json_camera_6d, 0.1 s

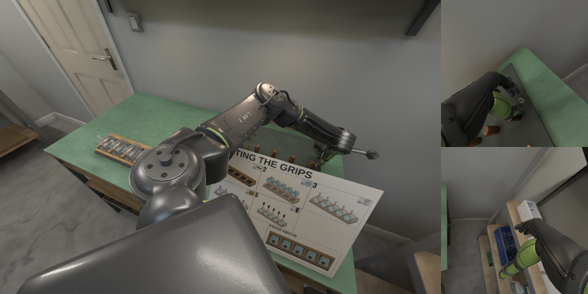R 518 117 37, 0 69 72, 91 -29 28, 96, tips 15 -12 123, 21 106 124, 4 106 125, -13 107 122, -28 104 102. L 443 58 713, 1 69 72, -45 65 -62, 24, tips 15 -27 125, 24 -66 125, 7 -66 125, -10 -40 66, -22 -39 59. Base. Head 66 46. Camera 613, 0 -69 -72
{"right": {"position": [0.518, 0.117, 0.037], "rotation": [-0.406, -0.658, 0.634, 0.914, -0.293, 0.282], "gripper": 0.096, "thumb": [0.015, -0.012, 0.123], "index": [0.021, 0.106, 0.124], "middle": [0.004, 0.106, 0.125], "ring": [-0.013, 0.107, 0.122], "little": [-0.028, 0.104, 0.102]}, "left": {"position": [0.443, 0.058, 0.713], "rotation": [0.895, 0.316, -0.316, -0.447, 0.649, -0.616], "gripper": 0.024, "thumb": [0.015, -0.027, 0.125], "index": [0.024, -0.066, 0.125], "middle": [0.007, -0.066, 0.125], "ring": [-0.010, -0.040, 0.066], "little": [-0.022, -0.039, 0.059]}, "base": [0.000, 0.000, 0.000], "head": [1.152, 0.804]}

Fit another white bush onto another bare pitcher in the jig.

{"right": {"position": [0.518, 0.117, 0.037], "rotation": [-0.406, -0.658, 0.634, 0.914, -0.293, 0.281], "gripper": 0.096, "thumb": [0.015, -0.012, 0.123], "index": [0.021, 0.106, 0.124], "middle": [0.004, 0.106, 0.125], "ring": [-0.013, 0.107, 0.122], "little": [-0.028, 0.104, 0.102]}, "left": {"position": [0.442, 0.058, 0.714], "rotation": [0.895, 0.316, -0.316, -0.447, 0.649, -0.616], "gripper": 0.024, "thumb": [0.015, -0.027, 0.125], "index": [0.024, -0.066, 0.125], "middle": [0.007, -0.066, 0.125], "ring": [-0.010, -0.040, 0.066], "little": [-0.021, -0.039, 0.059]}, "base": [0.000, 0.000, 0.000], "head": [1.150, 0.803]}
